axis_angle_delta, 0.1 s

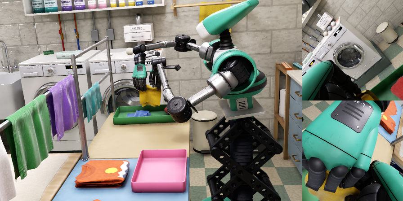R 477 -154 172, -1 -21 -98, 3 98 -21, 0, tips 14 38 126, 21 53 126, 4 51 127, -12 47 122, -27 49 109. L 397 -151 178, 18 -23 -96, 4 97 -23, 0, tips 16 -34 125, 23 -49 125, 4 -49 126, -12 -47 122, -28 -49 109. Base. Camera 330 1751 675, 6 -96 -29, -100 -4 -8

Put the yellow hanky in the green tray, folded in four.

right position: -0.3 -3.1 -1.0; rotation: -1.00 0.02 0.00 4.3; thumb: 0.3 2.7 -1.1; index: -0.1 -1.3 -0.6; middle: 0.1 -1.0 -0.5; ring: 0.0 0.0 0.0; little: 0.0 0.1 0.0
left position: -0.4 -3.0 -1.4; rotation: -0.99 0.12 0.00 4.0; thumb: 0.2 -2.8 -1.1; index: -0.3 1.2 -0.5; middle: 0.0 0.8 -0.4; ring: 0.0 0.0 0.0; little: 0.0 0.0 0.0
base: 0.0 0.0 0.0
